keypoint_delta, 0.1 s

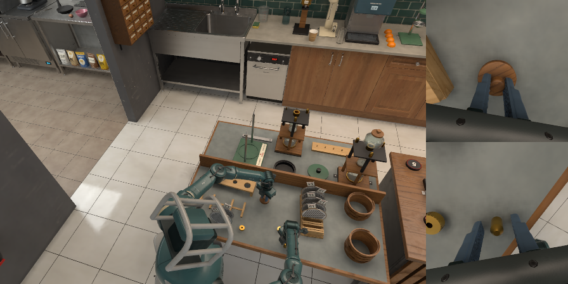R 317 1462 605, 1 100 0, 41 0 -91, 42. L 242 1451 892, 0 100 1, 64 0 -77, 20. Base. Camera 1480, -4 73 69, 100 5 0

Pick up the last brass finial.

R500500500516500464484500536 L500500500493500509508500491 B500500500
